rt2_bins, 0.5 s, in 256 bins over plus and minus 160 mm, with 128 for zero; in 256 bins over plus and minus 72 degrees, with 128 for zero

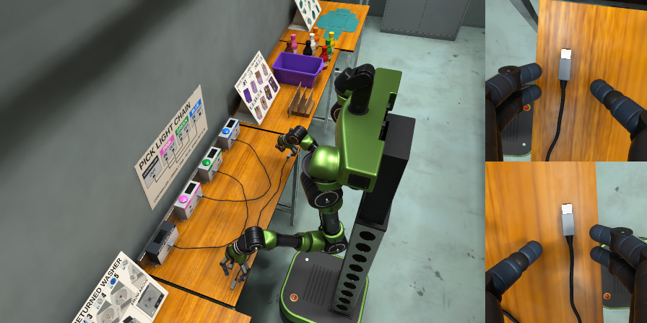R 376 -344 62, 1 -34 -94, -100 -3 0, 46, tips 0 -32 145, 12 30 147, -12 31 146. L 351 429 62, -1 35 -94, 100 3 0, 47, tips 0 32 146, 12 -31 147, -12 -31 147. Base. Camera -40 1027 1498, 31 -61 -73, -92 -40 -6

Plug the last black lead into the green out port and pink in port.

0 127 121 112 146 129 128 181 128 131 128 128 124 128 128 125 128 127 132 112 110 128 128 181 128 124 128 128 132 128 128 132 128 128 128 128
